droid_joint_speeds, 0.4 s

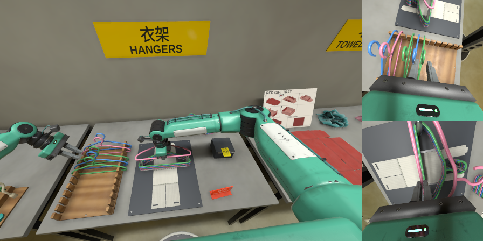R joints 77 11 -100 92 76 -79 -7, 523 48 128, 1 -1 -100, 100 0 1, 6. L joints 46 73 -55 88 114 -76 -85, 539 455 191, 0 -57 -82, -100 0 0, 22. Torso joints 754. Base. Camera 138 -6 743, 73 -8 -68, -11 -99 0

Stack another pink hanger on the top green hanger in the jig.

[-0.10, -0.03, -0.06, -0.10, -0.11, 0.09, -0.03, 1.00, 0.13, -0.16, -0.10, -0.17, -0.07, -0.01, -0.02, 0.80, -0.001, 0.000, 0.000, 0.000]
